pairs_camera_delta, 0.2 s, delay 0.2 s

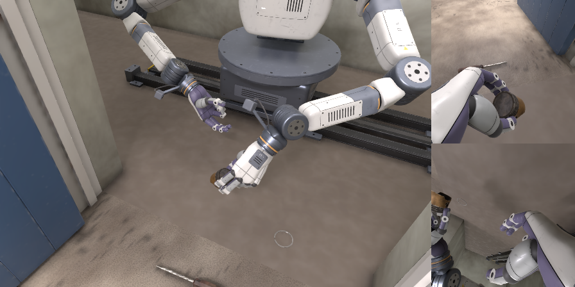R 25 -83 921, 76 29 -58, 18 76 62, 73, tips 15 3 124, 24 91 125, 6 91 125, -10 40 66, -21 39 60. L 25 89 802, -51 42 75, 40 -66 64, 41, tips 15 -18 124, 24 -74 125, 6 -75 125, -10 -43 56, -22 -42 51. Base. Camera 746, 1 -74 -67

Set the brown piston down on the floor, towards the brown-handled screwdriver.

R: position x=+0 y=+0 z=+0 rotation rx=+0.0 ry=-0.1 rz=+0.0 grip=-1 thumb thumb_x=+0 thumb_y=+0 thumb_z=+0 index index_x=+0 index_y=+1 index_z=+0 middle middle_x=+0 middle_y=+0 middle_z=+0 ring ring_x=+0 ring_y=+0 ring_z=+0 little little_x=+0 little_y=+0 little_z=+0 | L: position x=-22 y=+15 z=+6 rotation rx=-8.5 ry=+12.8 rz=-3.3 grip=-15 thumb thumb_x=+2 thumb_y=-18 thumb_z=-4 index index_x=-1 index_y=+11 index_z=-2 middle middle_x=+0 middle_y=+9 middle_z=-3 ring ring_x=+0 ring_y=+1 ring_z=+0 little little_x=+0 little_y=+0 little_z=+0 | base forward=+0 left=+0 turn_left=+0.0
